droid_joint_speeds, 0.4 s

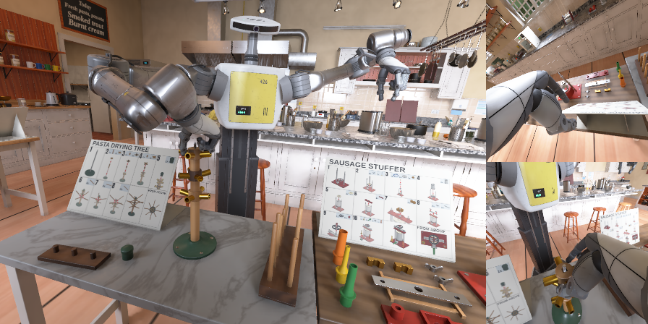R joints 68 63 -75 80 -47 101 110, 483 -273 320, -53 -20 -82, -35 94 1, 34, tips 13 15 134, 16 85 136, 7 47 78, -11 44 69. L joints 92 122 -75 122 -79 65 -156, 427 421 504, 0 0 -100, -100 0 0, 24, tips 14 -23 134, 17 -78 135, 7 -47 80, -11 -43 71. Torso joints 792. Base. Camera 1129 -312 471, -93 26 -27, 26 97 6

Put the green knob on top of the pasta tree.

[0.05, -0.03, 0.00, -0.05, 0.02, 0.05, 0.02, 0.67, 0.000, 0.000, 0.000, 0.000, 0.000, 0.000, 0.000, 0.000, 0.003, 0.000, 0.000, 0.003, 0.00, 0.00, 0.00, 0.00, 0.00, 0.00, 0.00, 0.77, 0.000, 0.000, 0.000, 0.000, 0.000, 0.000, 0.000, 0.000, 0.000, 0.000, 0.000, 0.000, 0.000, 0.000, 0.000, 0.000]
